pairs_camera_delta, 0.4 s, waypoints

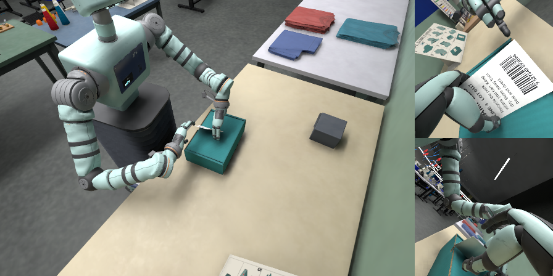R -75 -21 853, 36 -11 93, 28 -93 -22, 61, tips 13 4 105, 18 77 106, 4 79 105. L 42 -22 911, 4 62 78, 13 -78 61, 40, tips 12 -13 104, 18 -66 105, 4 -65 105. Base. Camera 1579, -4 -61 -79

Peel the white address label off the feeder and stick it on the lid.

R: position x=+21 y=-22 z=+18 rotation rx=+1.5 ry=-0.1 rz=-1.3 grip=-18 thumb thumb_x=+0 thumb_y=+8 thumb_z=+0 index index_x=+0 index_y=-8 index_z=+0 middle middle_x=+0 middle_y=-10 middle_z=+0 | L: position x=+1 y=+4 z=+5 rotation rx=+0.8 ry=-0.1 rz=+0.1 grip=+3 thumb thumb_x=+0 thumb_y=+1 thumb_z=+1 index index_x=+1 index_y=-2 index_z=+0 middle middle_x=-1 middle_y=-5 middle_z=+2 | base forward=+0 left=+0 turn_left=+0.0
